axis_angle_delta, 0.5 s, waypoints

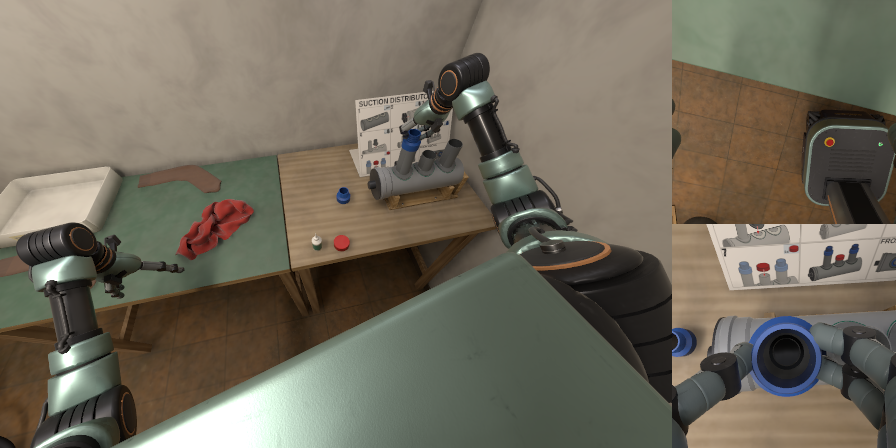R 581 -500 292, 46 -11 -88, -21 -98 1, 31, tips 0 -24 144, 12 23 145, -12 25 146. L 519 351 120, 9 0 -100, 0 -100 0, 126, tips 0 75 145, 12 -74 147, -12 -74 147. Base. Head -24 56. Camera 116 -28 714, 51 -23 -83, -41 -91 0

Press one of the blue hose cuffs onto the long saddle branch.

right position: 0.1 -0.1 -0.4; rotation: 0.31 0.95 0.05 0.6; gripper: 1.6; thumb: 0.0 2.9 -1.3; index: 0.0 -2.2 -0.8; middle: 0.0 -2.5 -0.9
left position: 0.2 -0.1 0.0
base: 0.0 0.0 0.0
